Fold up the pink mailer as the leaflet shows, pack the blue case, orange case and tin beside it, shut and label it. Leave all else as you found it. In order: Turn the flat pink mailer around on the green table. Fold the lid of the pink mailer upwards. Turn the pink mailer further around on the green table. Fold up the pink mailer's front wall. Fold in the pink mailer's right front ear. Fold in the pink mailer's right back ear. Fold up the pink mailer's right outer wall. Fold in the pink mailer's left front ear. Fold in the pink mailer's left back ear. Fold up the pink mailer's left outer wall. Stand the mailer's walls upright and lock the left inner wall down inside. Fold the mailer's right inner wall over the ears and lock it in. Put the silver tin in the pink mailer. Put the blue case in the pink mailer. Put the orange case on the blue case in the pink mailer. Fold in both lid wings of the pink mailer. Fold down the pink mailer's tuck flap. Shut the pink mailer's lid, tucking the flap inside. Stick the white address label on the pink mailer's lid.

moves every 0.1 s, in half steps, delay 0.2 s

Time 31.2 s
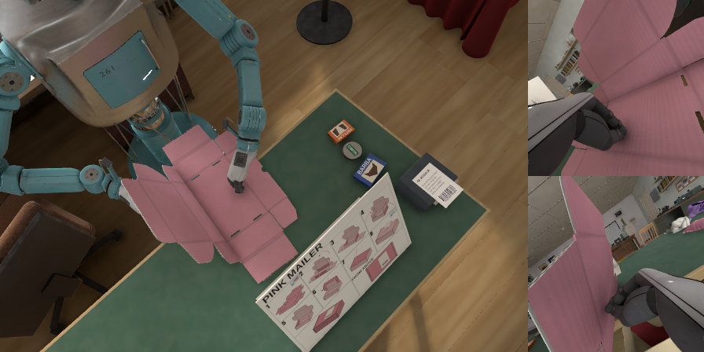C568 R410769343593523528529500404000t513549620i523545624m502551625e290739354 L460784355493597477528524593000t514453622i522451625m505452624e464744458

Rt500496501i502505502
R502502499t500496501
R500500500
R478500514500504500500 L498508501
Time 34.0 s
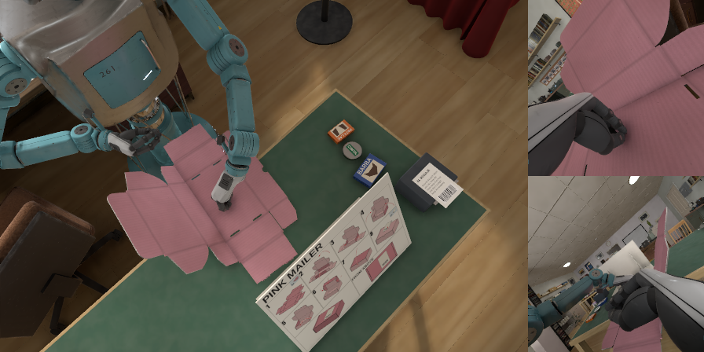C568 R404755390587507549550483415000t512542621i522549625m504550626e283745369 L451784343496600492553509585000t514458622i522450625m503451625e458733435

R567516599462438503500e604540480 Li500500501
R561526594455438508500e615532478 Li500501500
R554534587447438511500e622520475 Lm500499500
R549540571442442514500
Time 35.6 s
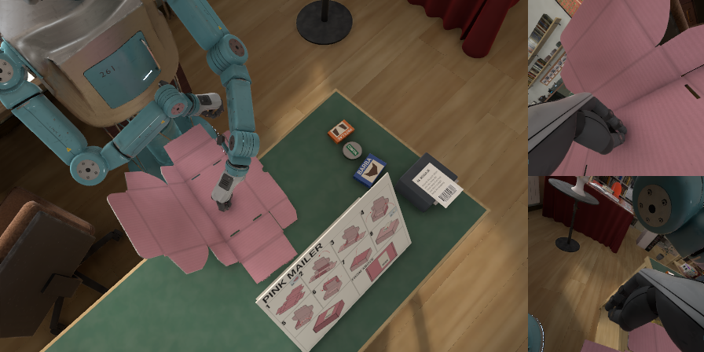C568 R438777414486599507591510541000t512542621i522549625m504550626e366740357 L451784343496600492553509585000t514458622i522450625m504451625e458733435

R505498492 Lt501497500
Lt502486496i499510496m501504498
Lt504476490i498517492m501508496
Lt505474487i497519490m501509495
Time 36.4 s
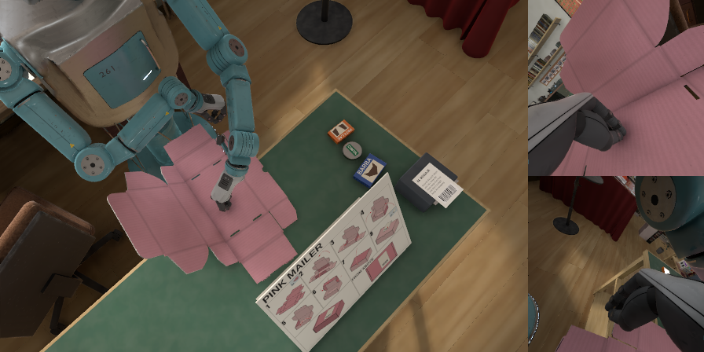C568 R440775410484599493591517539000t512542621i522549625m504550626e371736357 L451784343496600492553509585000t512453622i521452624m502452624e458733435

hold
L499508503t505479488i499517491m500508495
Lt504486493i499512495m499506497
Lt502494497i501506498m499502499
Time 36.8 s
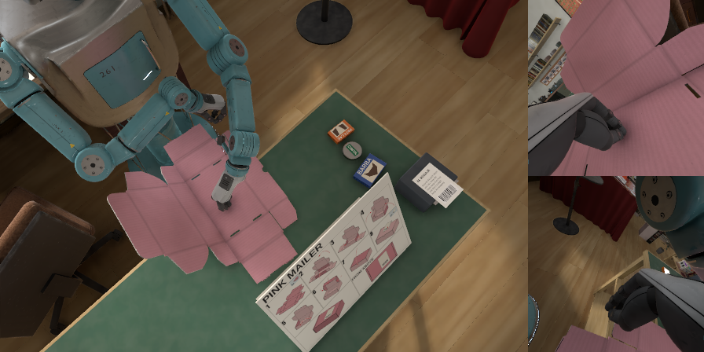C568 R440775410484599493591517539000t512542621i522549625m504550626e371736357 L451784343496600492553509585000t513453622i521452625m505451625e458733435

Lt501502500i501500500m500499501
R499508498 Lt500505500i499497501m500498501
R499534498 Lt500504500
R499560498 Lm500498502
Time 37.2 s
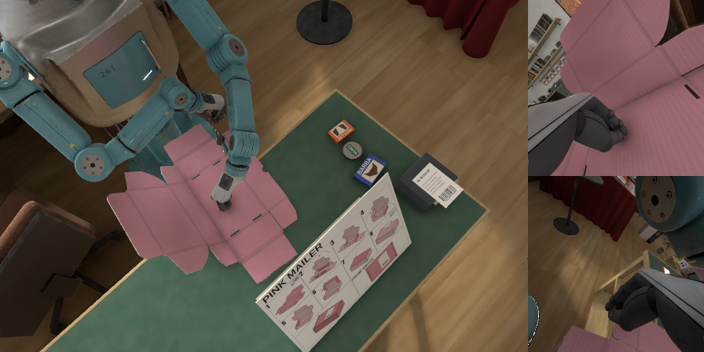C568 R440775410484599493591517539000t512542621i522549625m504550626e371736357 L451784343496600492553509585000t513455622i523452625m503451624e458733435

R501572497501500502500
R497564495
R488538489500500500500
R477512484 Lm499497501
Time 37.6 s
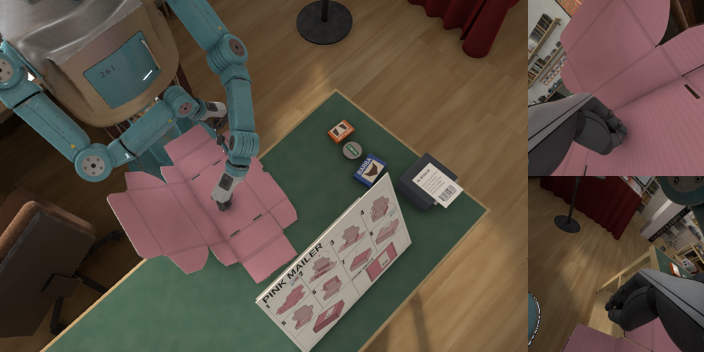C568 R439787409483598494590518539000t512542621i522549625m504550626e369740359 L451784343496600492553509585000t513457621i522451625m503451625e458733435

R470500484498498501500
R462498486497496507500
R446498480495492510500t499501500
R426496467494490513500t500512496i498490497m500494497
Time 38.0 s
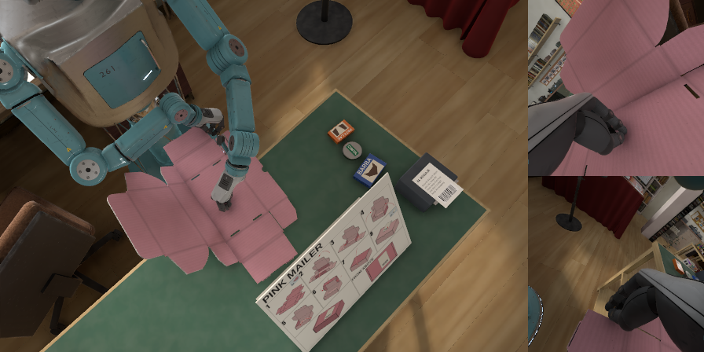C568 R434790407483598493590519539000t512543621i522549625m504550626e364742357 L451784343496600492553509585000t513457621i522450625m503451625e458733435

R408494450492486517500t502522490i498483493m501491495 Lm500499501
R403492439490486518500t502523488i498482491m501490494
R419496441495488510500t501514493i499487495m501492496 Lt500494498i499506498m500502500
R438498445499492503500t501506496i502495498m501495497 Lt502483493i498513494m501506497
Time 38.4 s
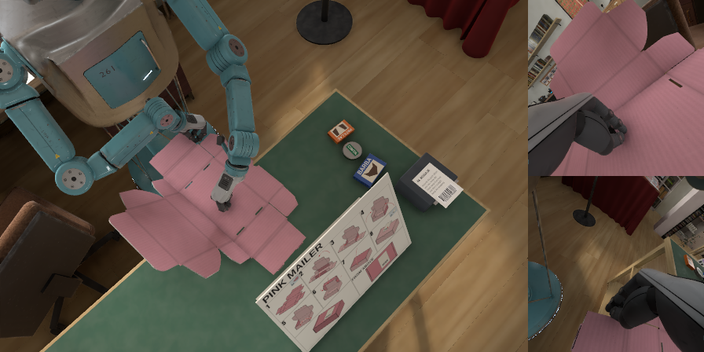C568 R418789399474596486584529546000t511547621i519547624m503551626e356741350 L451784343496600492553509585000t513458621i523449626m503450625e458733435

R447500448500494500500t501498500i504501501m501497499
R450500449502496499500t500495500i504503501m501499499 Lt501494498i499505498m501503499
R452500448502504499500t499495501i502503501 Lt500504502i499496502m500500501
R454500444502514499500t499497500i501501500m500498499 Lt500506502i499495502m500499501
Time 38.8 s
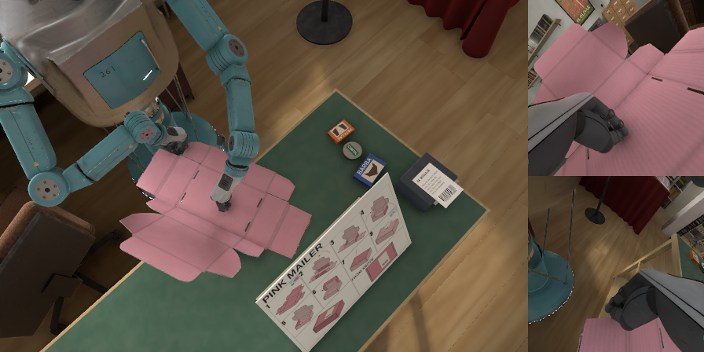C568 R404788388473595483581531550000t511546620i522546624m503552626e342737341 L451784343496600492553509585000t513453620i524455623m503450625e458733435

R457502442502518496500t500508496i499493497m500494497
R452502438504518495500t501518491i498486494m501491495
R440500427505522492500t501520489i498485493m501490494 Lm500501500
R436500420503522491500t501515492i501489495m502491495
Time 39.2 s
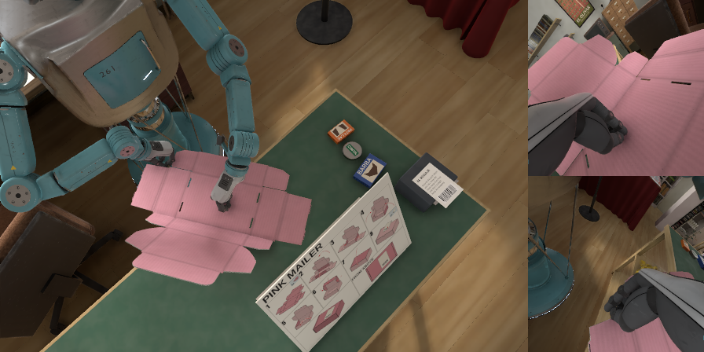C568 R395788377474596487586529543000t511546619i523545624m502552626e327734337 L451784343496600492553509585000t512457621i523452625m503449625e458733435

R449500433503518491500t502508496i504496498m503493497
R469500456503512493500t504511495i503494497m503491496 Lt501501500m501502500
R487500480t506519491i502488494m503488494
Rt505519491i498492495
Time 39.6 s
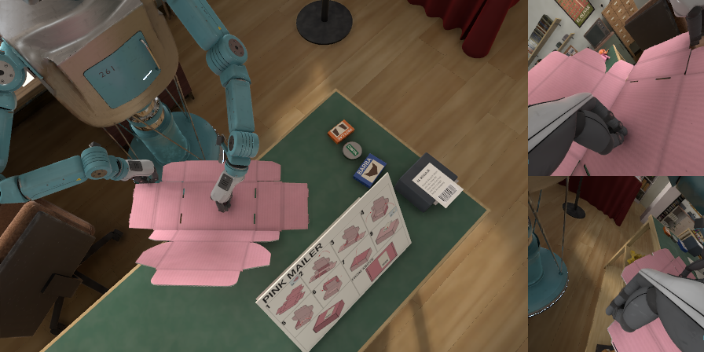C568 R384788363479598493592522532000t509547618i520542622m502553626e306725335 L451784343496600492553509584000t512458622i522453625m503449625e458733435

R502500499500502500500i499494496 Lm500501500
Rt506519491i500492495m502487493
Rt507519492
hold
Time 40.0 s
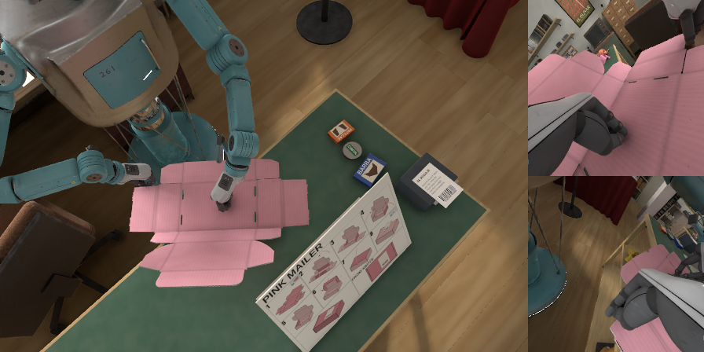C568 R383788362480598494593521530000t509549618i519539620m503554627e303723335 L451784343496600492553509585000t512458621i522453625m503450625e458733435

R495500489501502497500i501493497
R487500473501506494500t505511495i501497499m500489494
R481502445502512492500t505505498i502500500m500490495
R478502419504520488500t506514493i500493496m500487493
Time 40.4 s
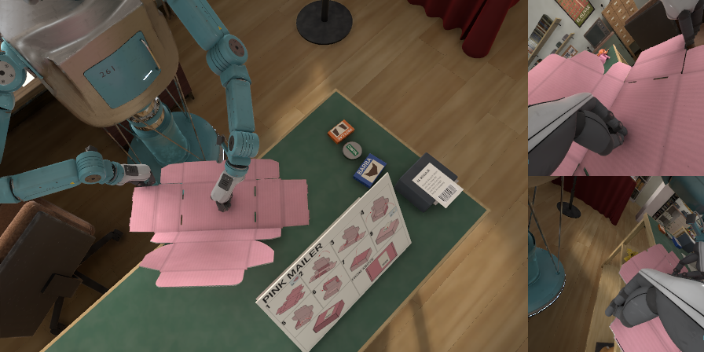C568 R382788360481598494594520529000t510551619i519540621m504555627e302723335 L451784343496600492553509585000t512458621i522453625m503450625e458733435

R486502394504526483500t506518490m501485492 Lm501502500
R498504380501530480500t506518491i499491495
R515504376501532480500e492482498
R527502380500532478500e507494493
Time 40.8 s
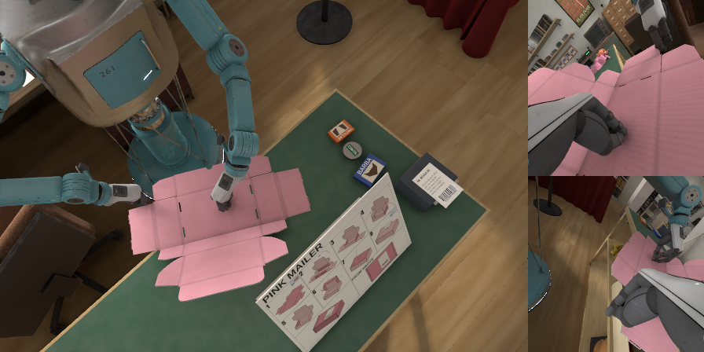C568 R379788346488599498598512518000t509551619i519540621m502555627e293716336 L451784343496600492553509585000t512458621i522453625m503450625e458733435

R533502397500528481500t509519491i500492495
R533504419499522484500t507515493i501495497m504487493
R528502444498516489500t505508497i502500500m504490495
R519502464498510494500t504501500i503505503m502493497 Li500498501
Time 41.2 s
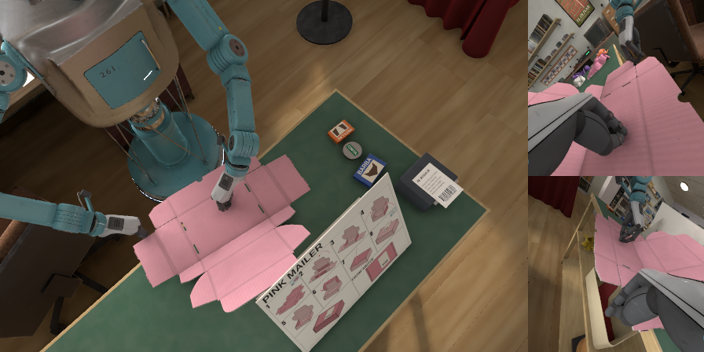C568 R385789321504600500600496495000t510551620i519539620m501554627e294715336 L451784343496600492553509585000t512459622i522452625m504451625e458733435

R512502482t503494502i504509504m500495498
Ri502507503
hold
Li500501500
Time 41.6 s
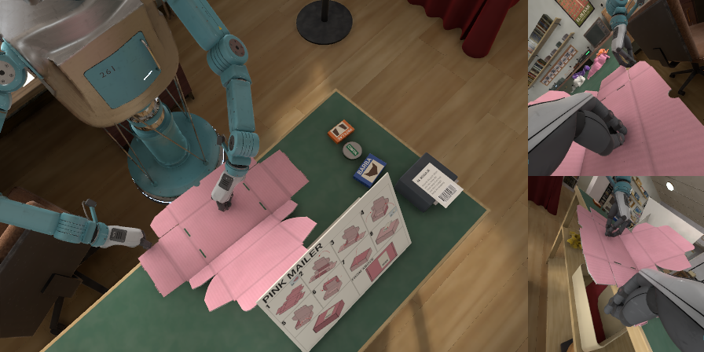C568 R388789314508600499599492489000t511548621i522543623m503554627e296717335 L451784343496600492553509585000t513459622i523451625m504451625e458733435

R500502500500500500500m500497498
Ri501503501
Lt500499500
Rt501496501m500498499
Re498514508
Re495528515 Li499500500
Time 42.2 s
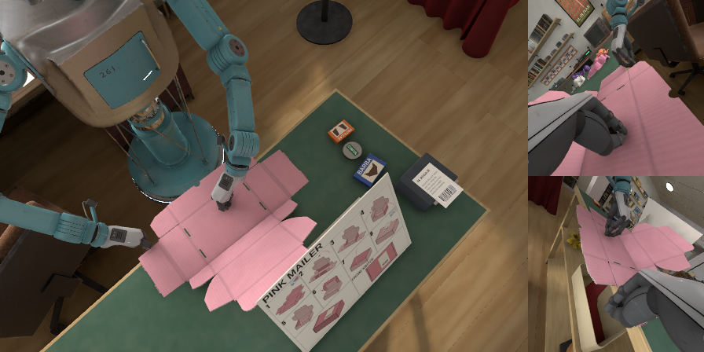C568 R388789314508600499599491488000t511547621i523545624m503553627e297717335 L451784343496600492553509585000t513459622i522452625m504451625e458733435

R501502502e495534518
Ri501502501e496536519 Li499501500
Re497538521
Re498540523
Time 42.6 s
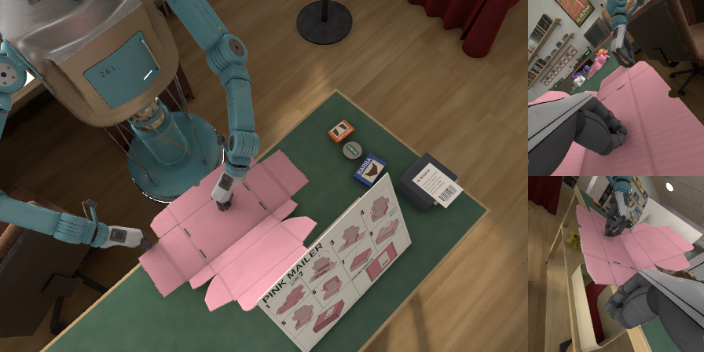C568 R388789314508600499599492488000t511546621i523546624m503552627e296721337 L451784343496600492553509585000t513459622i522451625m504451625e458733435

Re500542526
Rt501498501e504544528
Re506546532
Re508546531 Lt500498500
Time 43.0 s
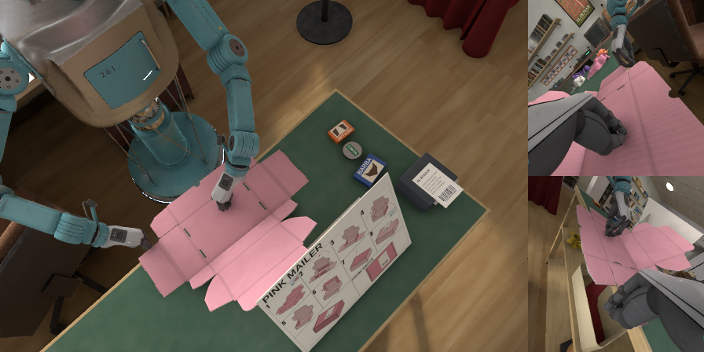C568 R388789314508600499599492489000t512546621i524548625m503552627e296729342 L451784343496600492553509585000t513459622i522451625m504451625e458733435

hold
R500500500
Ri499500500 Lt501492498i499506498m500502499
Lt503481493i498513494m500506497
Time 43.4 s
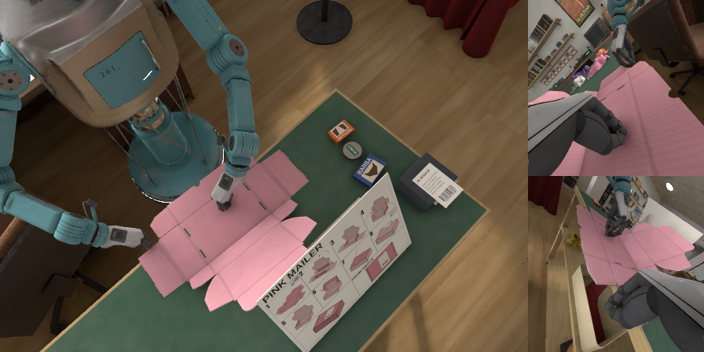C568 R388789314508600499599492488000t512545621i524548625m503552627e297738347 L451784343496600492553509585000t513459622i522451625m504451625e458733435

Ri500499500 Lt504473487i498519490m501509495
Ri500499500 Lt505474487
R502474499 L501492504m501509495
R502434499 L499468503t506476488
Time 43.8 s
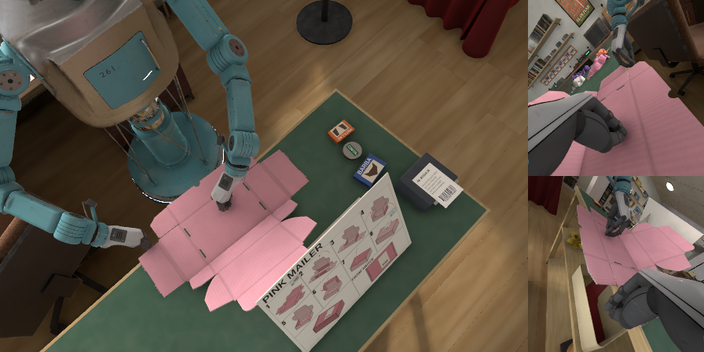C568 R388789314508600499599492489000t512545621i523548625m503552627e297737347 L451784343496600492553509585000t512456622i521453625m504451625e458733435

R511426483501504497500m501498499 L525458502500490500500
R528452463501510494500 L568472506500474500500i499515492
R548482442502514492500 L601492508501462502500t508477489
R561498429501516490500 L613498508499456503500t506481491i499512493m502508495
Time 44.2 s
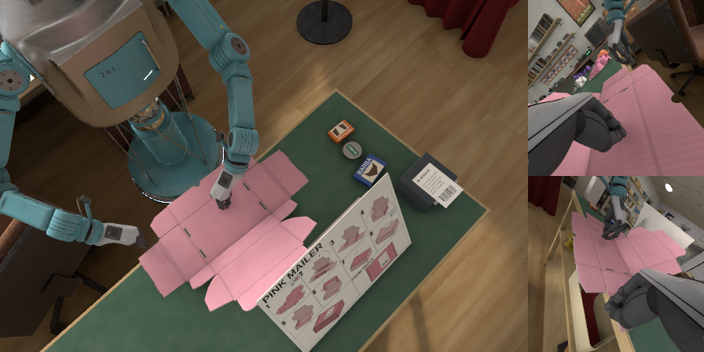C568 R389781314508600499599492488000t512545621i523548625m503552627e296734345 L451780343496600493552508585000t511454621i520455624m503450625e460732436

R565504424500516488500 L614500507497452499500t505488495i500507497m501506497
R569504422498514489500 L614500507494450499500t503496498i501502499m501503498
R570504424496514491500 L616496506493450500500t502504501i500497501m501500500
R568502425496514493500 L616494506490452499500t501504501i499498501m501500500
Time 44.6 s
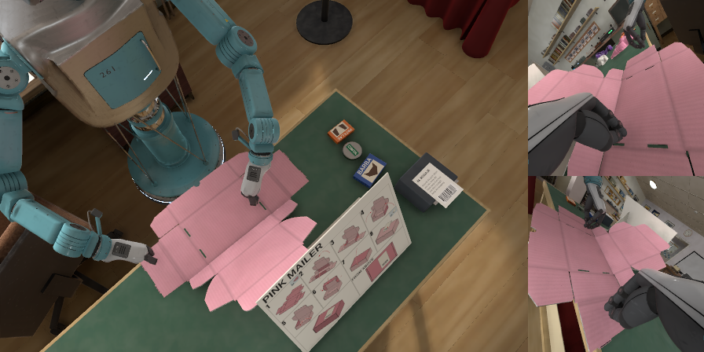C568 R401777299515599499596485477000t512545621i523548625m504552627e310737342 L475778345498600491523509597000t512453621i522454624m503449625e465730440

R562500431496514493500 L610496507489456498500
R557500437494512494500 L600504511489460498500
R544512450494510499500 L575516509491466497500
R529530464497508502500 L543530503493474497500
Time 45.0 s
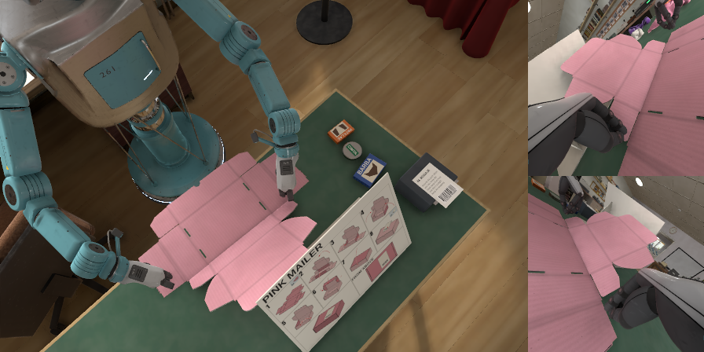C568 R415777284521598495592479468000t512545621i523548625m504552627e329737339 L499777346502599485489515598000t512456622i522451625m504449626e468728442

R514540481499506503500 L515538497496484498500t501501500
R505540492499502503500 L503540498499492498500
R497528502 L495528503
R490514514 L490514514
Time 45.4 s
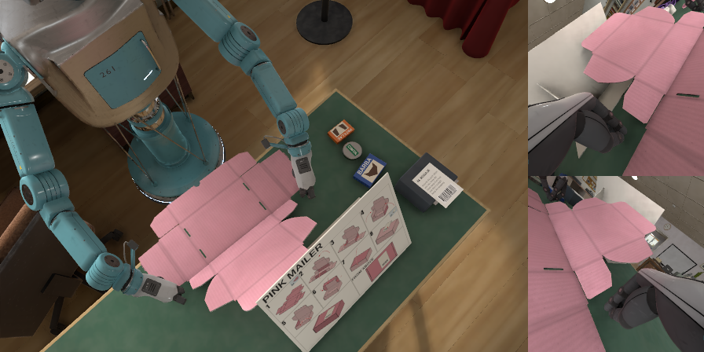C568 R422782276520598493591479463000t512545621i523548625m504552627e341734338 L510782347506598481470520593000t512457622i522451625m504449626e467728440

R483510521 L484508520
R482510524 L482508524m500502499
R481508522 L476508530e514526551
R484508523 L469508540
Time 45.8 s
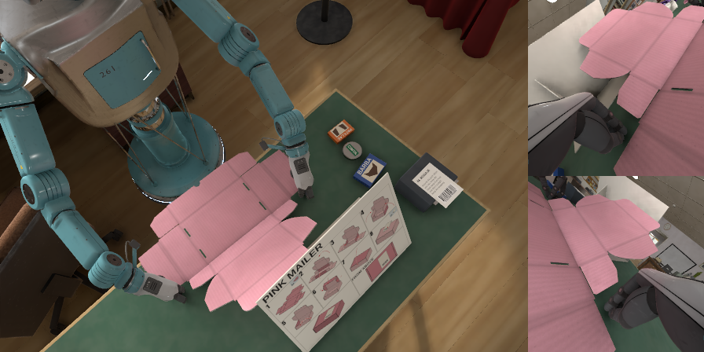C568 R420785277520598492591478464000t512545621i523548625m504552627e339736339 L508785348507598480469521593000t512457622i522451625m504448626e466731443

R485508521 L464508547t502490497i499508497m501506498
R488508522 L462508551t504480491i498515492m501510495
R489508519t502503500i499496499m500496498 L468508542t505477489i497519490m501512494
Rt502504499i498496498m500495497 L480508528t505483492i499516492m501510495
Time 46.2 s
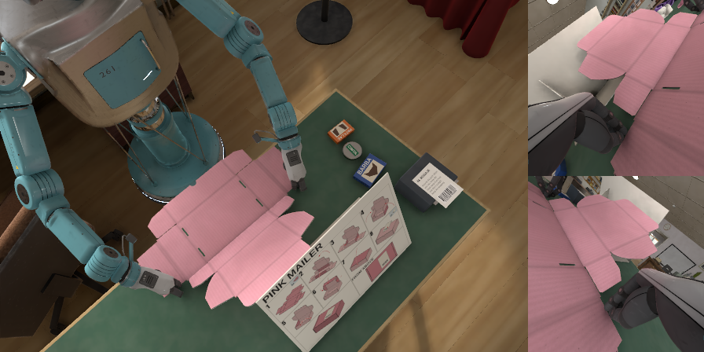C568 R418785281520598492591478464000t512545621i524548625m504552627e333738340 L503785355507598480469521593000t512455621i522452625m503449626e469737455

R498506501t503505499i498492497m501493497 L495506510t507483492i501515493
R509504492t503505498i497491496 L507502496t507482491m503510495
R511488488t503506498i497495497m501495497 L511488491t508480491i500514493m503509495
R508468490t503507498i497496498m500495497 L511468491t508479491i500513493m503509495
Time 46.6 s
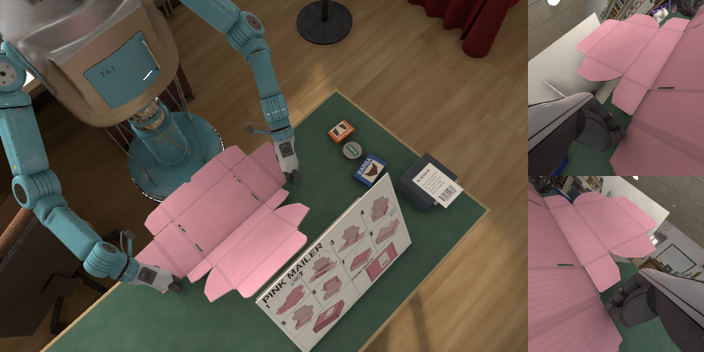C568 R417785283520598492591479463000t512546621i523547625m503552626e331739341 L499785361507598480469521593000t510453621i519455624m501450625e469740462

R504464495t504508498i498496498 L506464494t508478490i499514492
R499480498t504508497i498494497 L500480500t507478489m503510494
R500496500t505509497i498493497 L499494498t506482491i499511494m502509495
Rt503501500i500498499m501496498 Lt504490495i500506497m501507496
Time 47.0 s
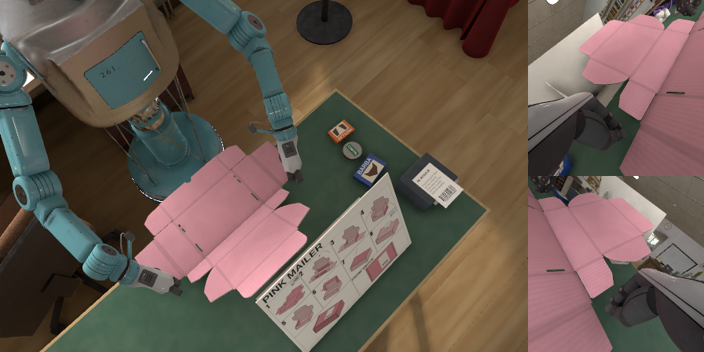C568 R418780281519598492591479464000t512547621i522547624m503552626e333737339 L501780359507598481469520593000t511452621i520456623m502449626e471738460

Rt503496501i501501501m501498499 L500500500t503498499i501501500m501504498
R499498503503502498500t503496501i501501501 L498498501t502506501i501496502m501501500
R493494512517512489500 L500484500
R486490519533522481500i501500500m500498499 L493476497500502500500i500498501
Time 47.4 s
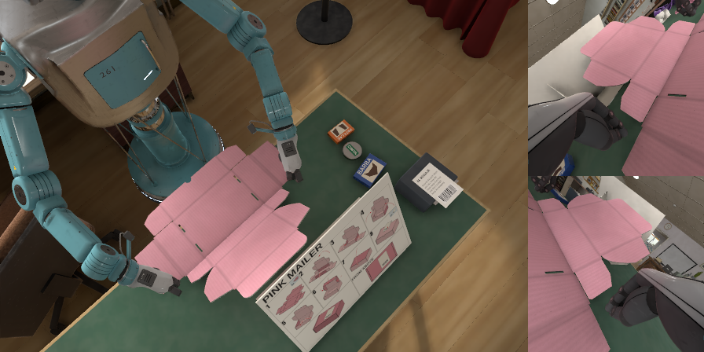C568 R418779281519598492591479464000t512547622i521548625m503552626e333737339 L501779359507598481469520593000t512452621i523455624m502449626e471738460

R484488523540526477500 L465484482506514501500t501503501
R485486524540526477500t502497501 L433502467511526502500
R483488525538524478500t501497500 L414510456514534503500i501498501
R480488525537522476500i500502501 L408512455514538500500
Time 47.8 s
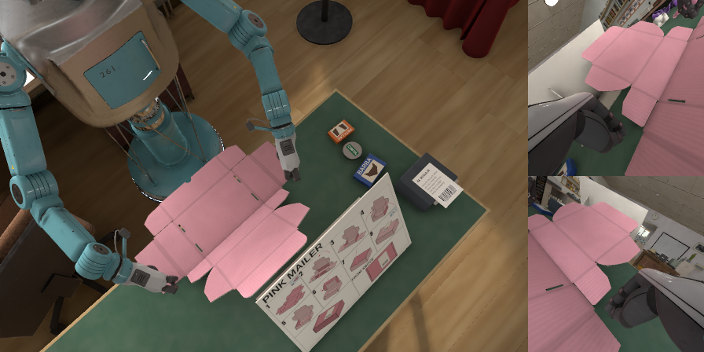C568 R417778285528596505584478451000t512545622i522548625m503552626e329740341 L499776358506598481470520593000t512455621i522453625m503449626e471737459

R481488526537520476500 L409512456513544498500
R483488525535520477500i501502501 L408512457513546498500
R484488527531518478500 L409510459510548501500
R480488528526516478500 L407510460506548501500
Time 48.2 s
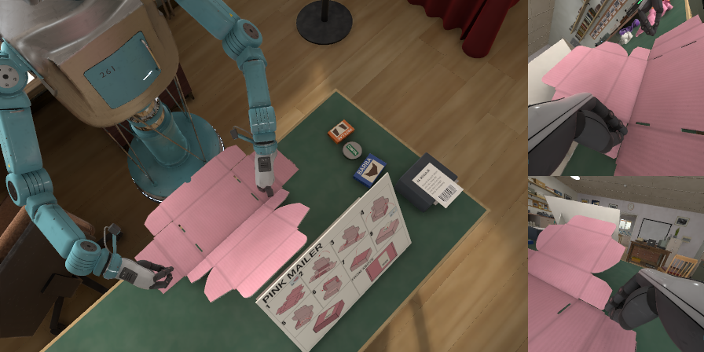C568 R414774291549584525569481430000t512544621i522548625m503552626e322744345 L479778349502600491499509600000t512456621i523452625m503449626e467734448

R475486531522514479500 L409510466501546502500
R469490532518512484500 L419510471499538503500m501501499
R457506540512508490500 L451516484499522503500
R446520545508506495500i499500500m500498499 L484522494
